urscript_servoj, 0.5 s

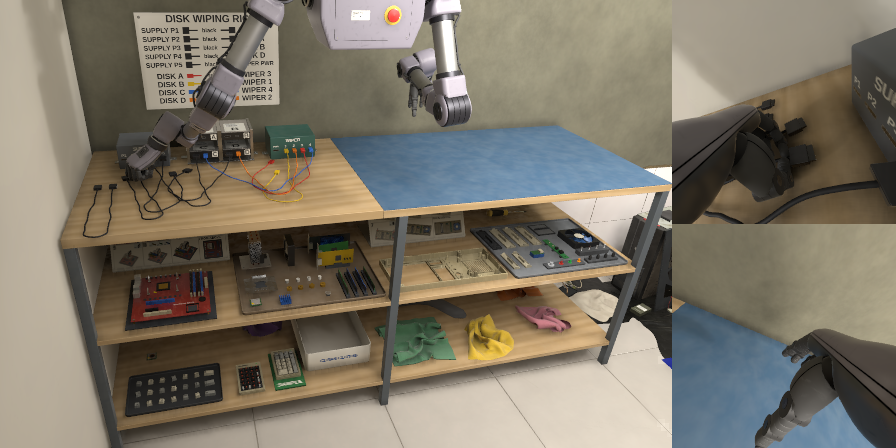R joints -27 6 134 -9 -72 24, 321 -321 187, 0 0 -100, 94 -34 0, 96, tips 15 -12 123, 26 105 124, 5 106 125, -16 106 122, -40 102 103. L joints -9 33 62 -5 -59 120, 278 663 -2, 17 5 -98, 35 -94 2, 0, tips 16 -38 109, 21 -52 110, 5 -44 74, -11 -40 66, -27 -37 60. Torso joints 664. Base. Camera -1469 485 736, 85 -25 -47, -26 -96 3
servoj([-0.4684, 0.1056, 2.3332, -0.1625, -1.2649, 0.4245]) # right
rq_move(0) # right
set_thumb([0.015, -0.012, 0.123]) # right
set_index([0.026, 0.105, 0.124]) # right
set_middle([0.005, 0.106, 0.125]) # right
set_ring([-0.016, 0.106, 0.122]) # right
set_little([-0.040, 0.102, 0.103]) # right
servoj([-0.1505, 0.5676, 1.0786, -0.0886, -1.0346, 2.0953]) # left
rq_move(255) # left
set_thumb([0.016, -0.038, 0.109]) # left
set_index([0.021, -0.052, 0.110]) # left
set_middle([0.005, -0.044, 0.074]) # left
set_ring([-0.011, -0.040, 0.066]) # left
set_little([-0.027, -0.037, 0.060]) # left
set_torso([0.664])
set_base([0.000, 0.000, 0.0000])

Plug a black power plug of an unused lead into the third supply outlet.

servoj([-0.4688, 0.1059, 2.3342, -0.1623, -1.2656, 0.4247]) # right
servoj([-0.1486, 0.5654, 1.0722, -0.0902, -1.0302, 2.0953]) # left
set_thumb([0.017, -0.046, 0.105]) # left
set_index([0.020, -0.043, 0.105]) # left
set_middle([0.005, -0.044, 0.071]) # left
set_ring([-0.011, -0.040, 0.063]) # left
set_little([-0.027, -0.037, 0.057]) # left
